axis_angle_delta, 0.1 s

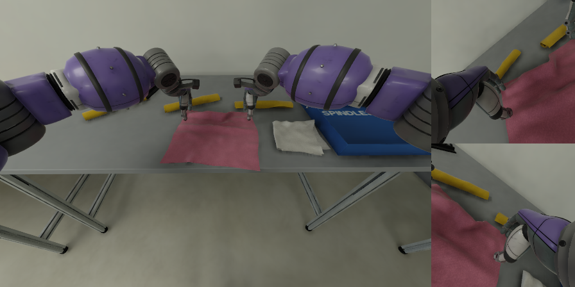R 682 -123 903, 0 0 -100, 100 -1 0, 46, tips 15 16 124, 21 77 125, 4 77 125, -13 77 122. L 680 110 902, 1 0 -100, -100 6 -1, 46, tips 15 -16 124, 21 -77 125, 4 -77 125, -12 -78 121. Base. Head 0 46. Camera 187 0 1239, 70 0 -72, 0 -100 0

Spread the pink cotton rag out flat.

right position: 1.3 -0.1 -1.6; rotation: -0.03 -0.09 1.00 0.3; gripper: 4.6; thumb: 0.0 0.0 0.0; index: 0.1 -0.1 0.1; middle: 0.0 0.0 0.0; ring: 0.0 0.0 0.0
left position: 1.2 -0.5 -1.6; rotation: 0.00 0.00 1.00 1.0; gripper: 4.6; thumb: 0.0 0.0 0.0; index: 0.0 -0.1 0.0; ring: 0.0 0.0 0.0
base: 0.0 0.0 0.0
head: 0.0 -0.1
